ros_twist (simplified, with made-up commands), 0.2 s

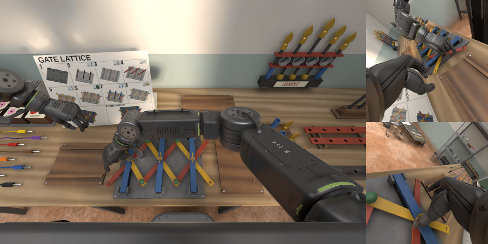R 322 230 47, 0 0 -100, -44 90 0, 56, tips 11 -9 103, 12 83 105, 5 37 62, -9 34 55, -18 33 50. L 414 362 150, 0 0 -100, 0 100 0, 20, tips 13 -23 104, 20 -56 105, 6 -56 105, -8 -34 56, -18 -33 50. Base. Head 0 55. Camera 126 3 597, 57 0 -82, 0 -100 0

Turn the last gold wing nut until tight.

right_twist: {linear: {x: 0.021, y: 0.020, z: 0.002}, angular: {x: -0.02, y: 0.00, z: -0.73}}
right_gripper: {position: 0.041}
right_thumb: {thumb_x: 0.001, thumb_y: 0.011, thumb_z: -0.001}
right_index: {index_x: 0.000, index_y: 0.000, index_z: 0.000}
right_middle: {middle_x: 0.000, middle_y: 0.000, middle_z: 0.000}
right_ring: {ring_x: 0.000, ring_y: 0.000, ring_z: 0.000}
right_little: {little_x: 0.000, little_y: 0.000, little_z: 0.000}
left_twist: {linear: {x: 0.000, y: 0.000, z: 0.000}, angular: {x: 0.00, y: 0.00, z: 0.00}}
left_gripper: {position: 0.020}
left_thumb: {thumb_x: 0.000, thumb_y: 0.000, thumb_z: 0.000}
left_index: {index_x: 0.000, index_y: 0.000, index_z: 0.000}
left_middle: {middle_x: 0.000, middle_y: 0.000, middle_z: 0.000}
left_ring: {ring_x: 0.000, ring_y: 0.000, ring_z: 0.000}
left_little: {little_x: 0.000, little_y: 0.000, little_z: 0.000}
cmd_vel: {linear: {x: 0.000, y: 0.000}, angular: {z: 0.00}}
head: {pan: 0.00, tilt: 0.00}
